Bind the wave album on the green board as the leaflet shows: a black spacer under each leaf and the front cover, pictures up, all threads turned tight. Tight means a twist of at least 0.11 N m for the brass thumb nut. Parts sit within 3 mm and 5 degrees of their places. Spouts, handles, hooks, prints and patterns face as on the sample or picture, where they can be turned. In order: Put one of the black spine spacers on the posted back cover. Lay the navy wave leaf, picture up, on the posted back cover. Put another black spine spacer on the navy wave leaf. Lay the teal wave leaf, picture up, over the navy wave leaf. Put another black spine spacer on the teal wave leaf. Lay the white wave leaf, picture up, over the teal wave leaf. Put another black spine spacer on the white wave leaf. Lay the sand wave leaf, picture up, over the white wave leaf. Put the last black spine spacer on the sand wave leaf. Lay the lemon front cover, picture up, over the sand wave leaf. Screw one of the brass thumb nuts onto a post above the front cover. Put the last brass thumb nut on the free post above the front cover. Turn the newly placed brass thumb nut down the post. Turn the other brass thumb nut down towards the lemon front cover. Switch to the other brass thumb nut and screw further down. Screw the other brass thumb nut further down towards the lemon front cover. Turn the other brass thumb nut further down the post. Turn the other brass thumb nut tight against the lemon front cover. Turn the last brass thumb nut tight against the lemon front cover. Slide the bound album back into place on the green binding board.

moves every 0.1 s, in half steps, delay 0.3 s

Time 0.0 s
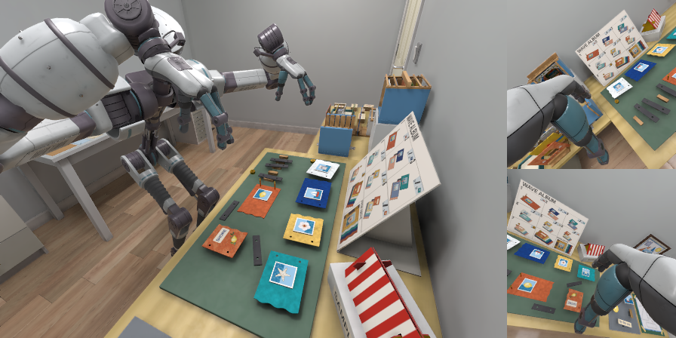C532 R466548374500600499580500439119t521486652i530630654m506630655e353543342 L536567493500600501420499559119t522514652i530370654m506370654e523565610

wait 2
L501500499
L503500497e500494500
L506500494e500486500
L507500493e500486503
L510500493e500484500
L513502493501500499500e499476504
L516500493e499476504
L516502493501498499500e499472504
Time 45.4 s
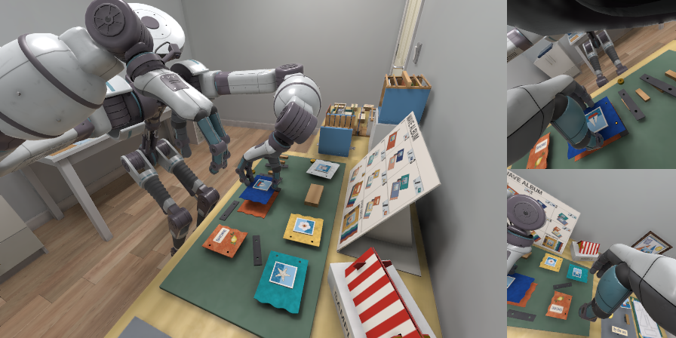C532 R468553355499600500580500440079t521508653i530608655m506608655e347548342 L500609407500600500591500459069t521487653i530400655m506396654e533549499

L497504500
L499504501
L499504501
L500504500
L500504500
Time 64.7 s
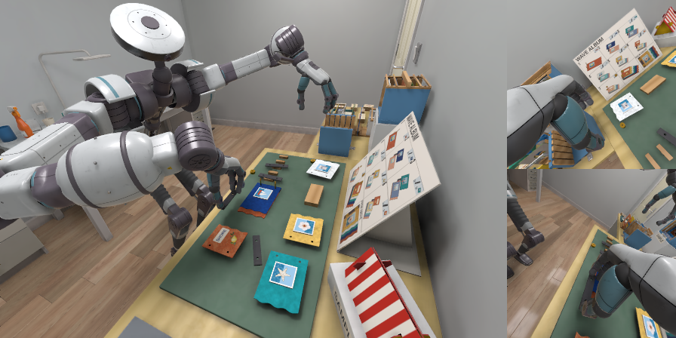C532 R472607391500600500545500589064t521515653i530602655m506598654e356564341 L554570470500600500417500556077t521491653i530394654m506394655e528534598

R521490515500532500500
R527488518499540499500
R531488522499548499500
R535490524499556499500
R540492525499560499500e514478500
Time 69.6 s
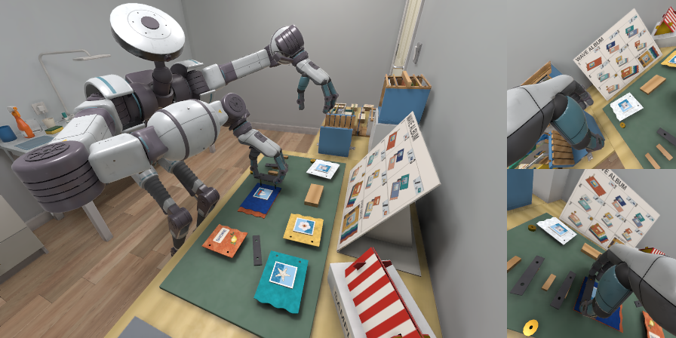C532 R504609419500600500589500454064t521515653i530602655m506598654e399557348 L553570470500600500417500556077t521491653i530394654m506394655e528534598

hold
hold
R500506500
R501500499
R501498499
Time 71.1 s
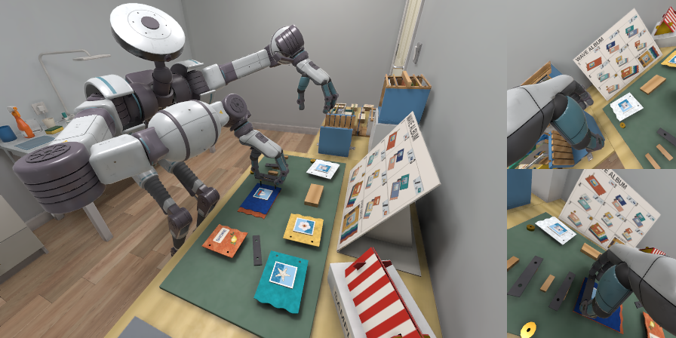C532 R505609418500600500589500454064t521515653i530602655m506598654e399557348 L554570470500600500417500556077t521491653i530394654m506394655e528534598

hold
R499504499
hold
hold
R500504500
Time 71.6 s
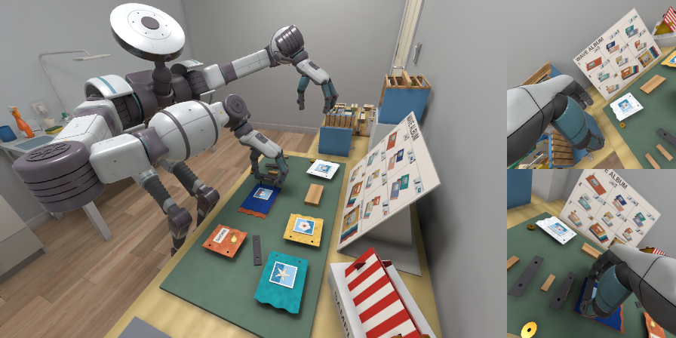C532 R504609418500600500589500454064t521516653i530602655m506598653e399556348 L553570470500600500417500556077t521491653i530394654m506394655e528534598

hold
hold
R501508499
R501512499
R500512500
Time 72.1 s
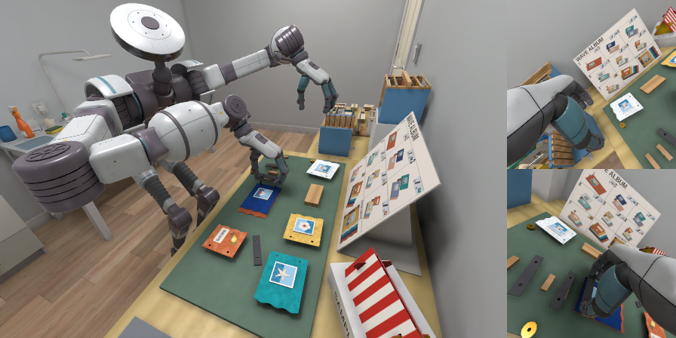C532 R504610418500600500589500454064t521516653i530602655m506598653e399557348 L553570470500600500417500556077t521491653i530394654m506394655e528534598

R500512500
hold
hold
hold
R500506500
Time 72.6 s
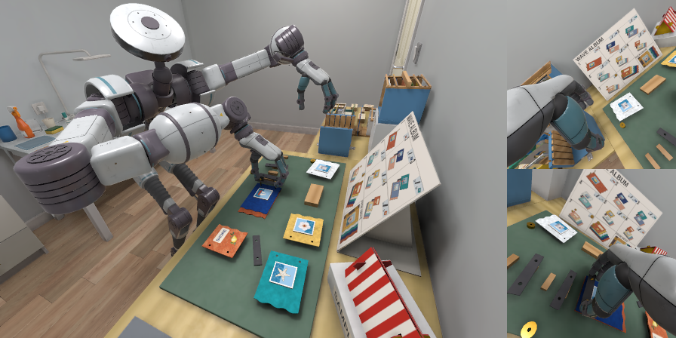C532 R504611418500600500589500454064t521516653i530602655m506598653e399558348 L554570470500600500417500556077t521491653i530394654m506394655e528534598

R500514500
R500520500
R500520500
R500514500
R500510500
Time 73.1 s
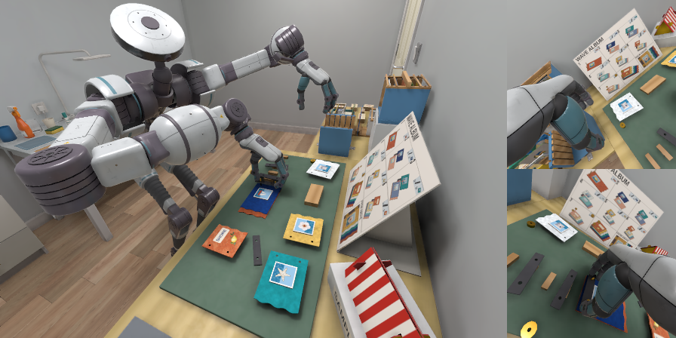C532 R504613418500600500589500454064t521516653i530602655m506598653e399559348 L553570470500600500417500556077t521491653i530394654m506394655e528534598

hold
hold
R500504500
hold
Rt501508500
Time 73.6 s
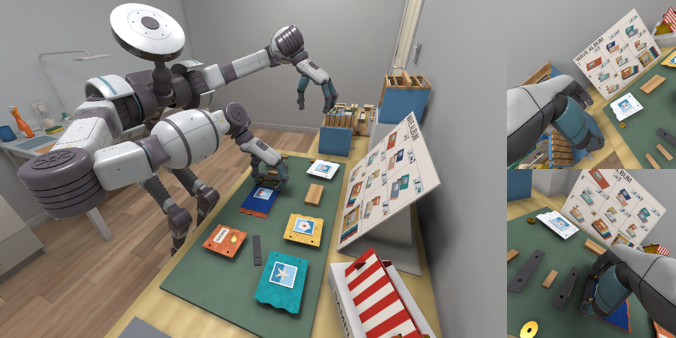C532 R505615418500600500589500454064t521516653i530602655m506598653e399560348 L553570470500600500417500556077t521491653i530394654m506394655e528534598

Rt501505500i500496500m500502501
Rt500499500i500501500m500506501
Rt500494500i500504500m500508501
Rt500493500i500505500m500507500
Ri500505500
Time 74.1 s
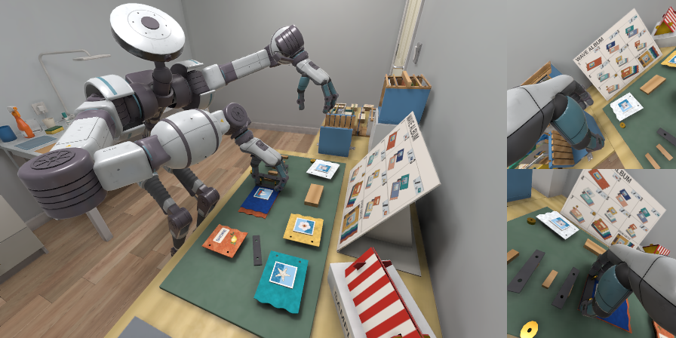C532 R505616418500600500589500454064t521516653i530602655m506598654e399560348 L553570470500600500417500556077t521491653i530394654m506394655e528534598

Rt500498500i500505500
Ri500505500
hold
R501500499i500504500
R501496499
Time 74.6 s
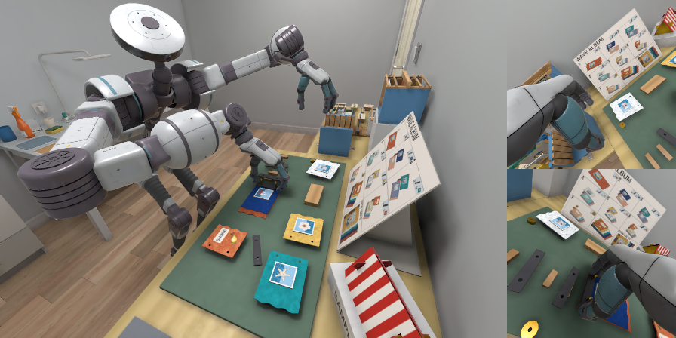C532 R504616418500600500589500454076t521509653i530605654m506607654e399560348 L553570470500600500417500556077t521491653i530394654m506394655e528534598

R501490499
R500482500i500501500
R499474501i500498500e500480500
R499470501
R500468500i500498500
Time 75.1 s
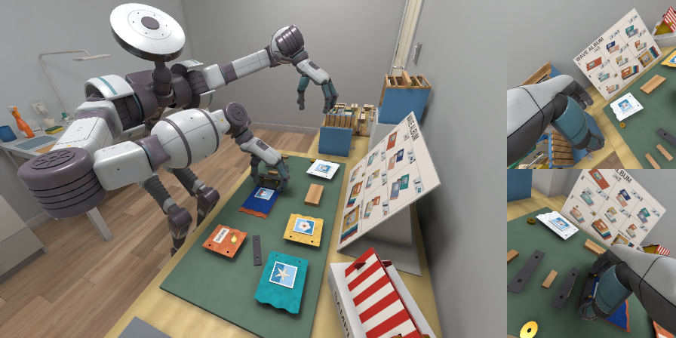C532 R505615418500600500589500454078t521509653i530609654m506607654e399560348 L554570470500600500417500556077t521491653i530394654m506394655e528534598

R500470500
R503478500i500499500
R503486500
R500494500
hold
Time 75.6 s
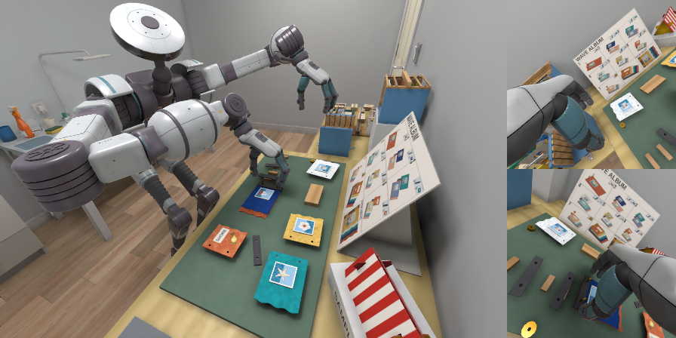C532 R504608418500600500589500454077t521509653i530607654m506607654e399556348 L553570470500600500417500556077t521491653i530394654m506394655e528534598

hold
hold
R501498490
R500494477
R498488453500498500500e467492490
R497486432e452492486
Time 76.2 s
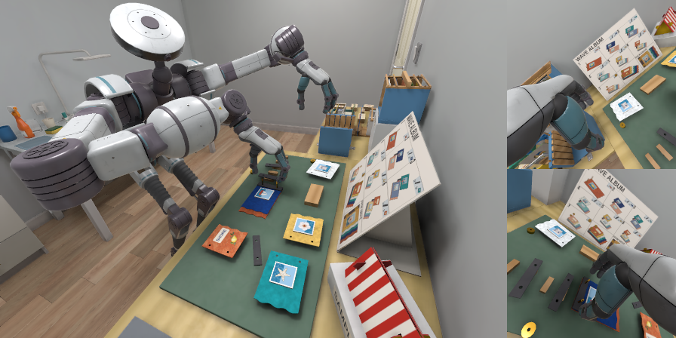C532 R504606418500600500589500454077t521509653i530607654m506607654e399555348 L554570470500600500417500556077t521491653i530394654m506394655e528534598

R498488405500496500500e433494482
R498492388e425500482
R497498376503496500500e421506483
R497500373503494500500e428508488
R498502371e436504490
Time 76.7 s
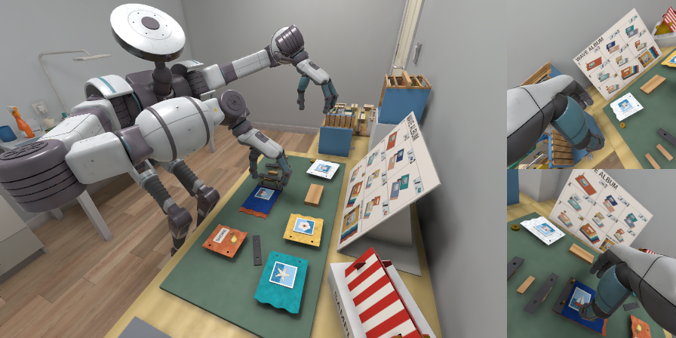C532 R505603405500600499590500456077t521509653i530607654m506607654e390554345 L554570470500600500417500556077t521491653i530394654m506394655e528534598

R497500373499496499500e442502493
R497500373499496499500e449504495
R497500373500494500500e463504497
R498502377e469504497
R498500383501496499500e479504499
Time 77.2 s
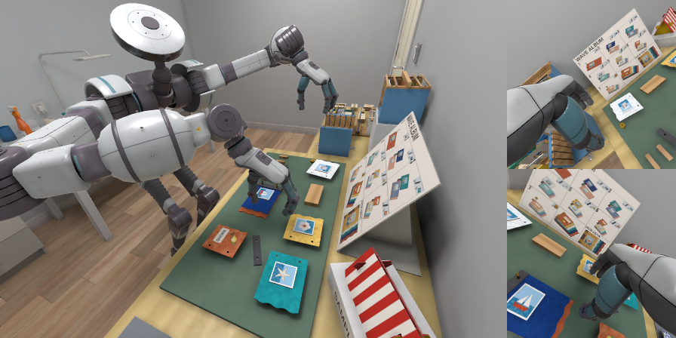C532 R505603373499600500591501459077t521509653i530607654m506607654e373555341 L554570470500600500417500556077t521491653i530394654m506394655e528534598

R497504398e484506499
R500506412499496499500e492506500
R500510432e497506500
R500510446499498499500e500504500
R498510465
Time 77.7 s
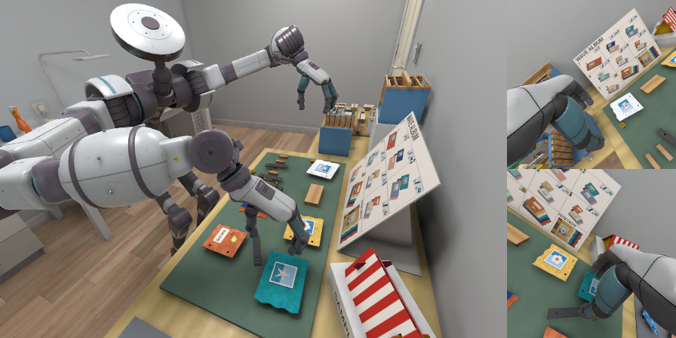C532 R505603342500600501593501463077t521509653i530607654m506607654e366556341 L554570470500600500417500556077t521491653i530394654m506394655e528534598

R500506477
hold
hold
hold
R500500500
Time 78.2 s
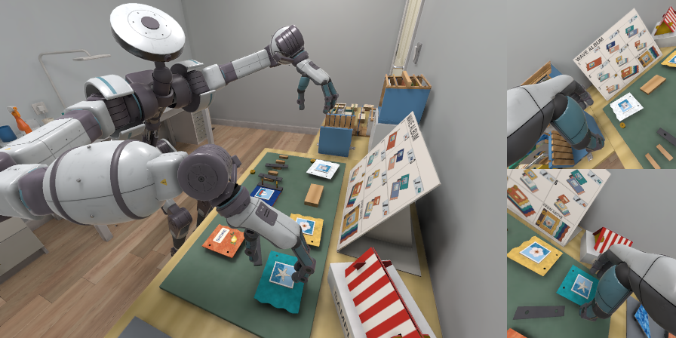C532 R505605330500600500593500465077t521509653i530607654m506607654e366557341 L554570470500600500417500556077t521491653i530394654m506394655e528534598

hold
R507504501
R516510504500498500500
R524518507
R526524508
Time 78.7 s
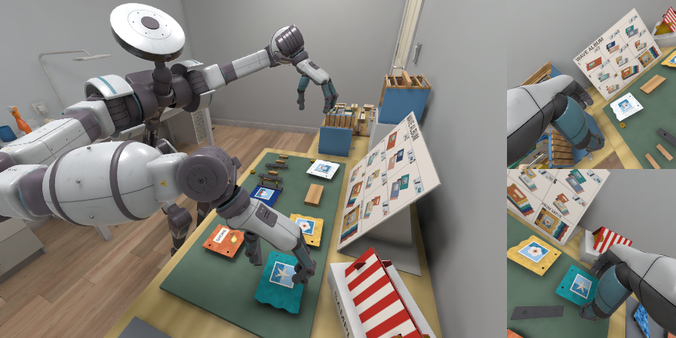C532 R505606329500600500593500464077t521509653i530607654m506607654e365557341 L554570470500600500417500556077t521491653i530394654m506394655e528534598

R520526506
R510528504
R504526501
R500522500
R500514500
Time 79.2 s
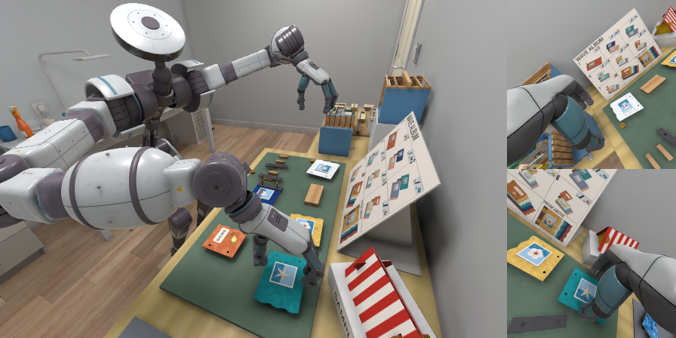C532 R510611331500600500594500465077t521509653i530607654m506607654e370559341 L554570470500600500417500556077t521491653i530394654m506394655e528534598

R499510501
hold
hold
hold
R500504500t500503500i500496500m500497500
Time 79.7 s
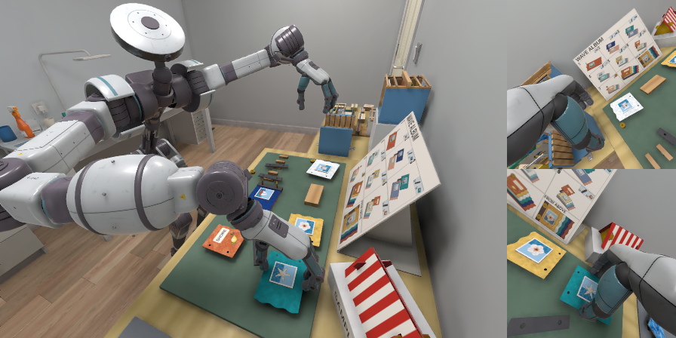C532 R510614331500600500594500465077t521509653i530607654m506607654e371561341 L553570470500600500417500556077t521491653i530394654m506394655e528534598

Rt500507500i500492500m500499500
Rt500510500i500489500
Rt500512500i500487500m500501500
Rt501500500
R500504500t501503500i500498500m500499500
Rt501508500i500499500m500496500
Rt501514499i500496499m500495499
